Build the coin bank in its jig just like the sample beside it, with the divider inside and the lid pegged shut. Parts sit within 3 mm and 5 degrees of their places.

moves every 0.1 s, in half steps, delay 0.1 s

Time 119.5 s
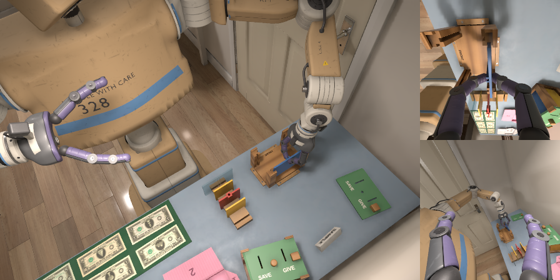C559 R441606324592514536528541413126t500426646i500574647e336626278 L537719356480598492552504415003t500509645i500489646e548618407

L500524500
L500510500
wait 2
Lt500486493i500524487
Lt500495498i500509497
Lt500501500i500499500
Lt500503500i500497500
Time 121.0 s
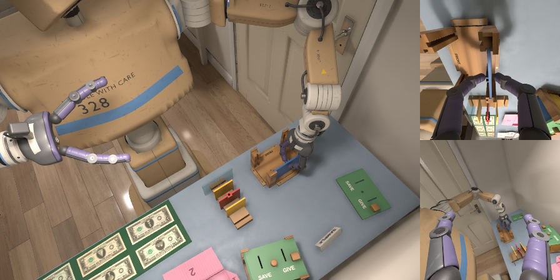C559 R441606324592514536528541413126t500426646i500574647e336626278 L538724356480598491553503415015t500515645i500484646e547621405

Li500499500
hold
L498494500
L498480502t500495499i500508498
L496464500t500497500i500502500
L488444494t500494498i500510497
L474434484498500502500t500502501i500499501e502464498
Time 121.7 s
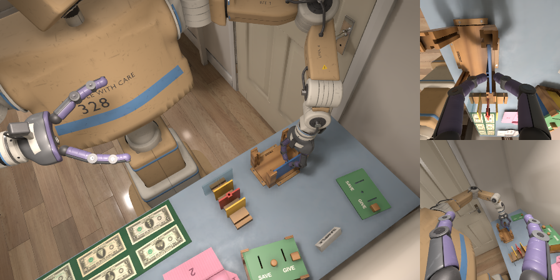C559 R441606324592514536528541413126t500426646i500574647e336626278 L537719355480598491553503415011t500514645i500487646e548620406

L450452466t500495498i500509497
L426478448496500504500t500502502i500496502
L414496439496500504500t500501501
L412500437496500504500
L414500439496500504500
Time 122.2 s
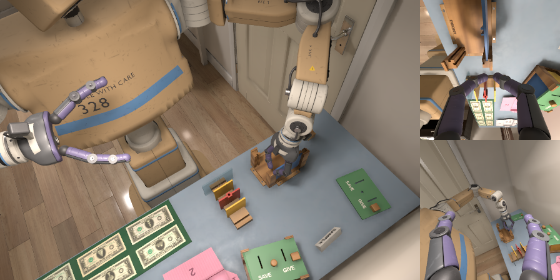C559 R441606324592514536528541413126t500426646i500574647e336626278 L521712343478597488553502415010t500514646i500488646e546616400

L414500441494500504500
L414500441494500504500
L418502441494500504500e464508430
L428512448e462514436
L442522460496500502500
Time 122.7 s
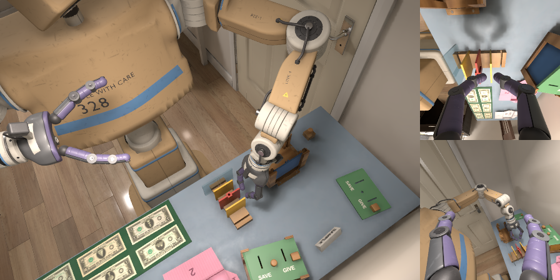C559 R441605324592514536528540413126t500426646i500574647e336626278 L499713327475596485552500415012t500515646i500486647e539619383

L466528478
L488524492
L498516502
hold
hold
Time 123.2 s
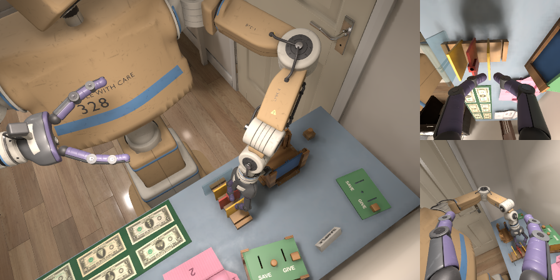C559 R441606324592514536528541413126t500426646i500574647e335626278 L493719322474595484552500415012t500515646i500486647e534624375

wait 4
L502498502
hold
hold
hold
L500506504
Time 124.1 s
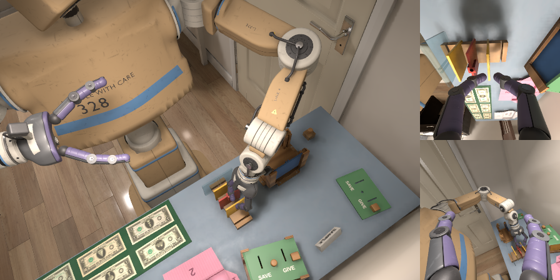C559 R441606324592514536528541413126t500426646i500574647e335626278 L493719322474595484552500415012t500515646i500486647e534624376

L500516506
L498522506
L498522504
L500518504
L500514504
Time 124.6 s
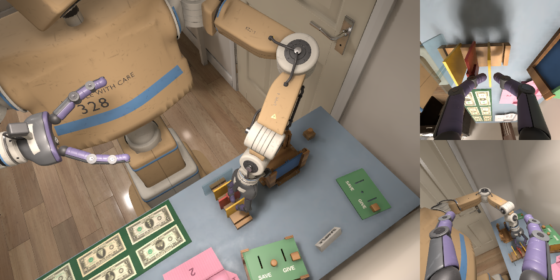C559 R441606324592514536528541413126t500426646i500574647e335626278 L493723323474595484552500415012t500515646i500486647e534627376

L500508502
hold
Li500499500
hold
Lt500495500i500504500
L498500504
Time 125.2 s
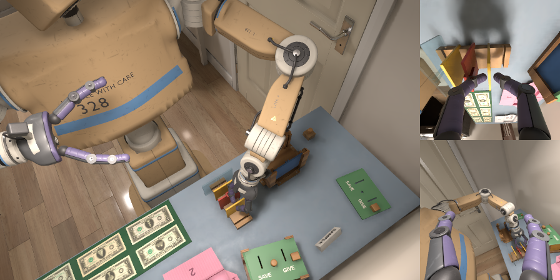C559 R441606324592514536528541413126t500426646i500574647e335626278 L494725323474595484552500415011t500515646i500487646e533628375

Lt500495500
Lt500495500i500503501
Lt500497499i500504499
Lt500489494i500516492
Lt500482490i500527484
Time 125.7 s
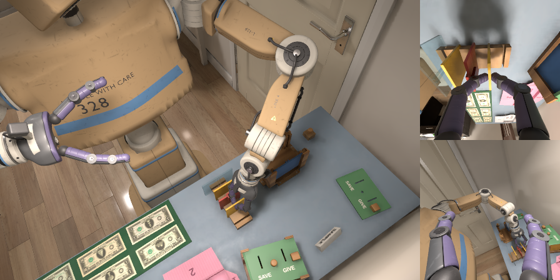C559 R441606324592514536528541413126t500426646i500574647e335626278 L494725323474595484552500415002t500509646i500491647e533628375

Lt500480488i500529481
Lt500480489i500529482
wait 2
L500484502
L500462502
L498432502t500483491i500526486
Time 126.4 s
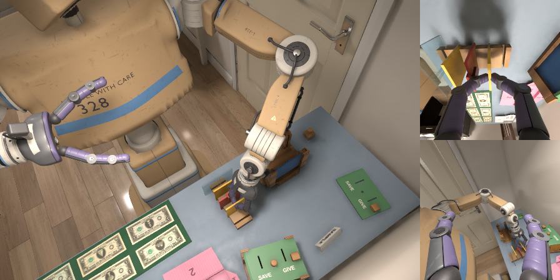C559 R441606324592514536528541413126t500426646i500574647e335626278 L494724323474595484552500415000t500508645i500492645e533628376

L498410504t500489495i500517492
L500394504500502500500t500491496i500514494
L504392506502506502500t500488495i500518491e510428510
L522412524508524502500t500486493i500521489
L542440544512544504500t500484492i500524487
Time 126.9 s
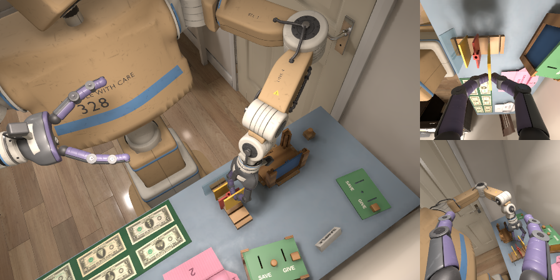C559 R441606324592514536528541413126t500426646i500574647e335626278 L494702323473595484551499414000t500508645i500492646e537614379

L556472556516556506500t500482490i500527484
L560492560516560504500t500480489i500529482
L560500560518562502500
L558502562518564500500
L556502560518564498500
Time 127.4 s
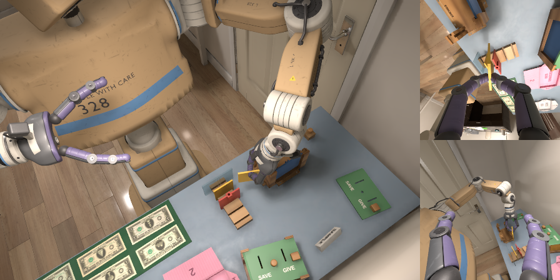C559 R441606324592514536528541413126t500426646i500574647e336626278 L508695337469595510506512401000t500508645i500492645e537605380

L556502560516562496500
L558502562516562494500
L558502564516564492500t500483491i500526485
L556502562514564490500t500481489i500528483
L554502562514562488500t500480489i500529482
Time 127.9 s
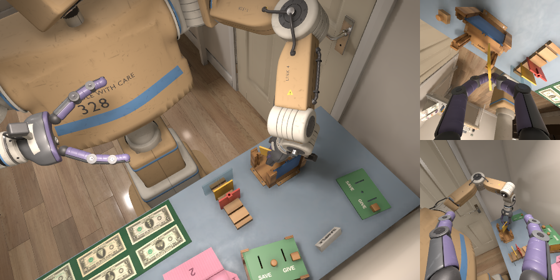C559 R441606324592514536528541413126t500426646i500574647e336626278 L523696354486592538453527416000t500508645i500492645e531600373

L550504560512558488500t500483491i500526485e486484490
L544504552510550490500t500481490i500528483
L530510536506534492500t500480489i500529482
L516516522504518496500t500483491i500526485e504516498
L504514510502508498500t500489495i500518491e504516498
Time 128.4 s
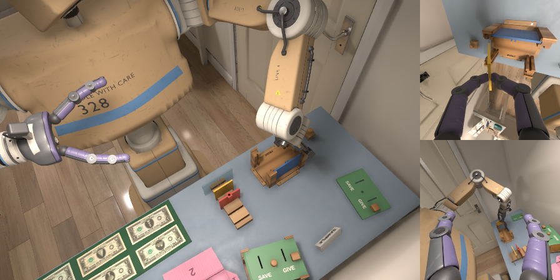C559 R441606324592514536528541413126t500426646i500574647e336626278 L536698367514588546424539449000t500508645i500492645e529597372

Lt500492496i500513494
hold
hold
hold
hold
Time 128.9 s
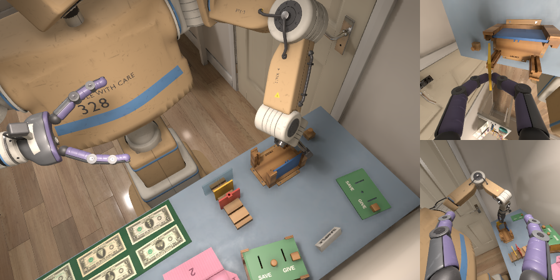C559 R441606324592514536528541413126t500426646i500574647e336626278 L537700368516587546422540452000t500509645i500492646e530599372

hold
hold
hold
hold
hold
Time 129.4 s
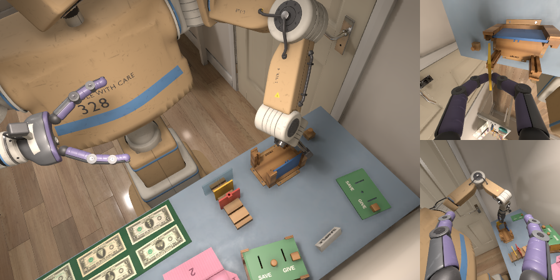C559 R441606324592514536528541413126t500426646i500574647e336626278 L537700368516587546422540452000t500509645i500492646e530599372

hold
L500500502
L504506502500500498500
L508514502
L508516504
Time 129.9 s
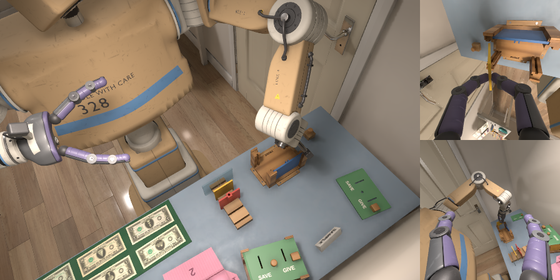C559 R441606324592514536528541413126t500426646i500574647e336626278 L538701368517587546422541452000t500509645i500492646e530599372

L504512504
L502506504
L502504504e502516498
L500502504
Lt500490496i500515493
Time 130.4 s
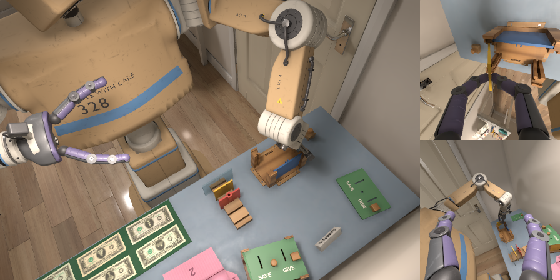C559 R441606324592514536528541413126t500426646i500574647e336626278 L539704368517587547422541452000t500509645i500492646e530602372

Lt500488494i500518491
Lt500485493i500521489
Lt500482491i500525486
L500498502t500481489i500528483
L498496502t500480489i500529482
L496496500t500483491i500526485
L492498498t500489495i500518491
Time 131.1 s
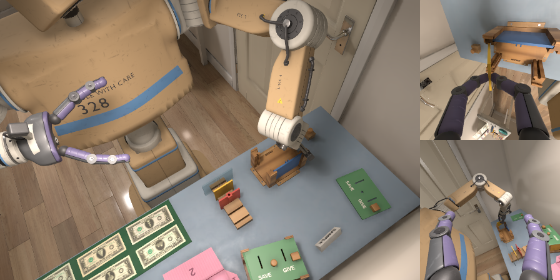C559 R441606324592514536528541413126t500426646i500574647e336626278 L539704368517587546422541452000t500508645i500492645e530603372

L492500498t500492497i500513494
L496500500498500504500
L508496508490500516500t500491496e528498536
L520494516484500526500e550500568
L528494522480500532500e557504586
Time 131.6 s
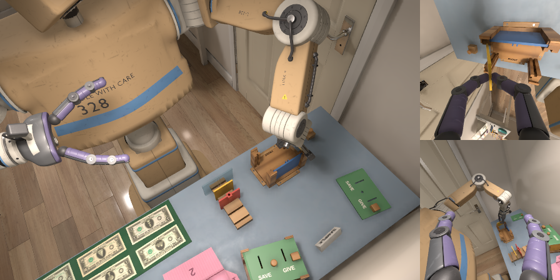C559 R441606323592514536528541413126t500426646i500574647e336626278 L539704368511590543420533450000t500509646i500492646e532603375

L530496522480500534500e549510584
L528500520480500530500t500490495i500515493e536516572
L526504518482500526500t500491496i500513494e526522556
L514502512490500516500
L504500506496500506500
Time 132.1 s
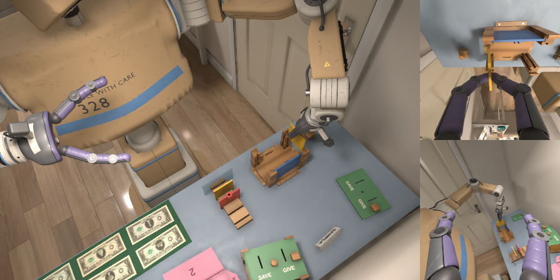C559 R441606324592514536528540413126t500426646i500574647e336626278 L546705372485595527415502447000t500509646i500492646e544605395

hold
hold
hold
hold
L496498502
L494498500
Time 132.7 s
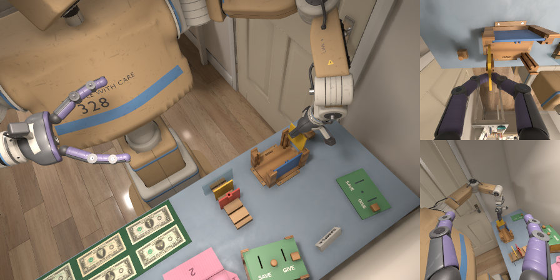C559 R441606324592514536528541413126t500426646i500574647e335626278 L546705373484595526415500447000t500509646i500492646e545606397

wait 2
L498496502
hold
L498504502
L498518502
L498536502e500536490
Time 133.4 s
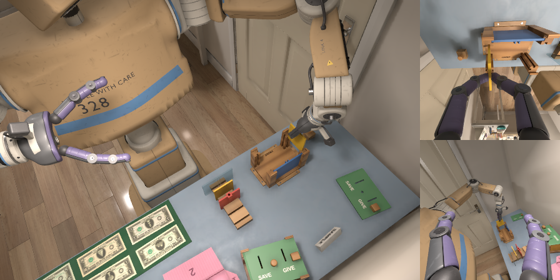C559 R441606324592514536528541413126t500426646i500574647e335626278 L546705372484595526415500447000t500509646i500492646e545606397

L498552502
L498560504
L498558502t500490495i500515493e496546482
L498548502t500488494i500518491e496546488
L498530502t500489495i500516492
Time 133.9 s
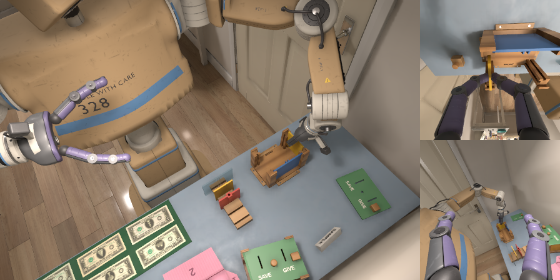C559 R441606324592514536528541413126t500426646i500574647e336626278 L546719373484595527415500447000t500509646i500492646e544617394

L498516502t500491496i500513494
hold
L498498500
Lt500489495i500517492
Lt500487494i500520490
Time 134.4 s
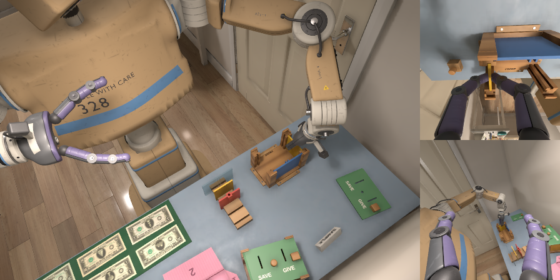C559 R441606324592514536528540413126t500426646i500574647e336626278 L546724373484595526415500447000t500508646i500492646e544621393

Lt500493497i500510495
Lt500501500i500500501
Lt500502500i500498500
Lt500504500i500496500
hold
Lt500503500
Lt500502500i500498500
Lt500502500i500498500
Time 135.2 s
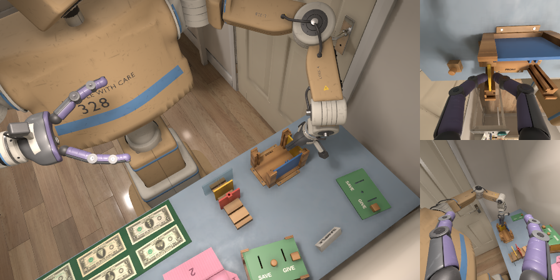C559 R441606324592514536528541413126t500426646i500574647e336626278 L546724372484595526415500447008t500513646i500488646e544621393

hold
Li500498501
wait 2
L498482502t500503500i500497500
L496464500
L486442496500492500500i500498500
L472432492502482500500
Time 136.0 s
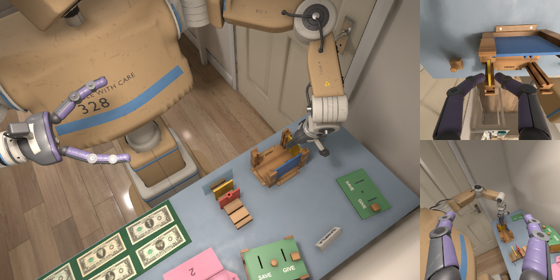C559 R441606324592514536528541413126t500426646i500574647e336626278 L546721372484595526415500447016t500517646i500484647e545619394

L446450482502464500500
L422480473500448500500
L410496467500440502500
L410500467500438502500
L410500467500438502500
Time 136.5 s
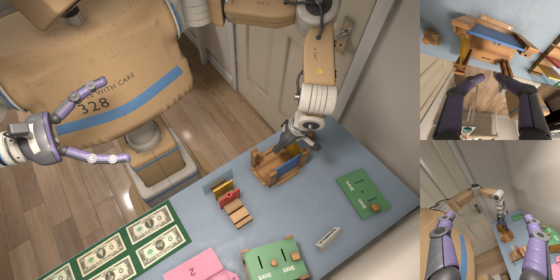C559 R441606324592514536528541413126t500426646i500574647e336626278 L528711365475595518443501418018t500518646i500483647e546616398

L410500467500438500500
L410498467498436500500
L410500467498436502500e498518496
L410500469498438502500
L408500467500438500500
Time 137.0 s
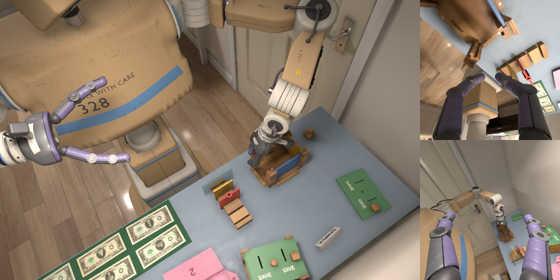C559 R441606324592514536528541413126t500426646i500574647e336626278 L505712356470595502495500400018t500518646i500483647e546621399

L408500467500438500500
L410502467498440502500
L422510473498446502500
L436522478500454500500
L464526488500474500500
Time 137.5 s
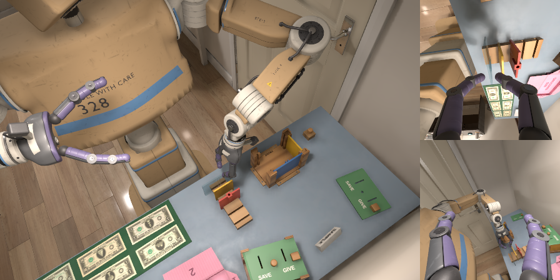C559 R441606324592514536528541413126t500426646i500574647e336626278 L484714347472595487542500409018t500518646i500483647e541628389

L486526496
L498516502
hold
hold
hold
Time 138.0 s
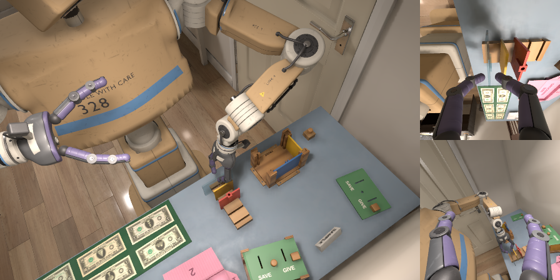C559 R441606324592514536528541413126t500426646i500574647e336626278 L480719345474595484552500415018t500518646i500483647e539633386

L500512504
L500526504498498502500
L500530504e498516506
L500526504
L500514502
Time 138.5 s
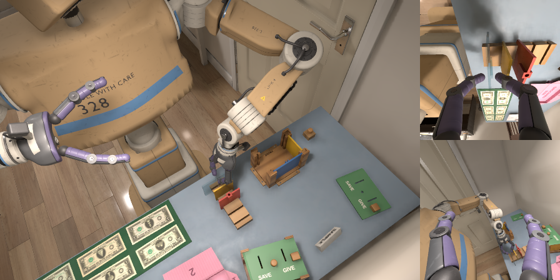C559 R441606324592514536528541413126t500426646i500574647e336626278 L480724345473595483553500415018t500518646i500483647e538636387

hold
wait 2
Lt500496500i500505500
hold
Lt500496500i500505500
Lt500496500i500505500
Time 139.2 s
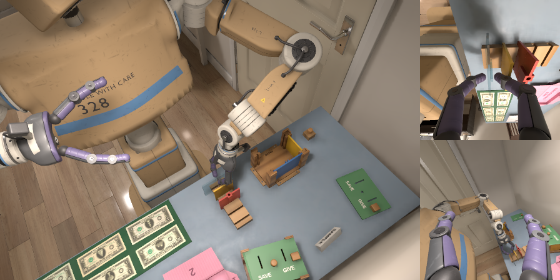C559 R441606324592514536528541413126t500426646i500574647e336626278 L480726345473595483553500415015t500516646i500485647e538637387

Lt500496500i500505500
Lt500498500i500506500
Lt500493497i500512495
Lt500485492i500523487
Lt500478488i500531480
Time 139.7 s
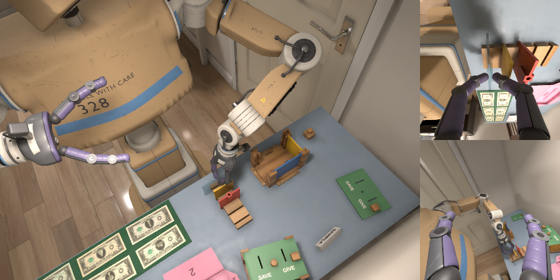C559 R441606324592514536528541413126t500426646i500574647e336626278 L480726345473595483553500415005t500512646i500490647e538637387

hold
Lt500478489i500531481
hold
Lt500479489
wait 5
L500496500
hold
hold
L500498502
L500496502
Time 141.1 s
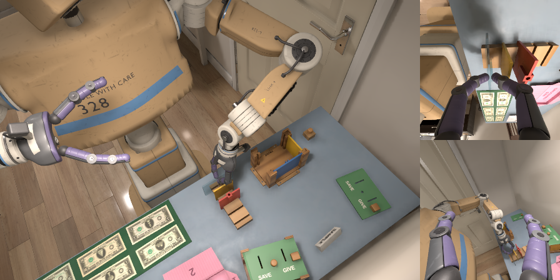C559 R441606324592514536528541413126t500426646i500574647e336626278 L480726345473595483553500415003t500511645i500491646e538637387

L500482502
L500462502
L500434502
L500412502
L500400502
